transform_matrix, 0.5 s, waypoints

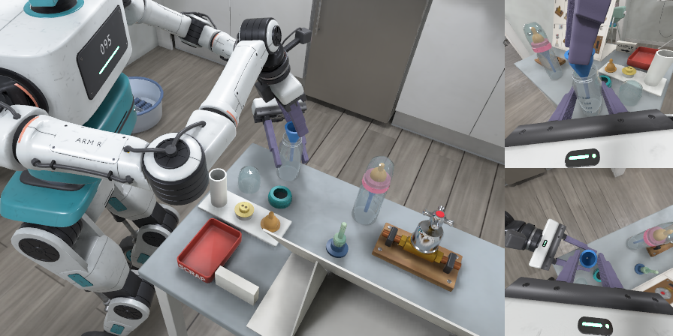R 526 65 169, 33 22 -92, 56 -83 0, 43. L 525 54 62, 33 -84 -44, -93 -37 0, 57. Base. Camera 513 -672 773, -8 69 -72, 99 14 2
right matrix: 0.762 0.559 0.328 0.526 0.512 -0.829 0.225 0.065 0.397 -0.003 -0.918 0.169; gripper: 0.043
left matrix: 0.165 -0.930 0.328 0.525 -0.409 -0.367 -0.835 0.054 0.897 0.004 -0.441 0.062; gripper: 0.057
base: 0.000 0.000 0.000

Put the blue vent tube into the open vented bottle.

right matrix: 0.762 0.559 0.327 0.524 0.512 -0.829 0.225 0.064 0.397 -0.004 -0.918 0.150; gripper: 0.042
left matrix: 0.157 -0.929 0.335 0.525 -0.411 -0.370 -0.833 0.055 0.898 -0.007 -0.440 0.063; gripper: 0.052
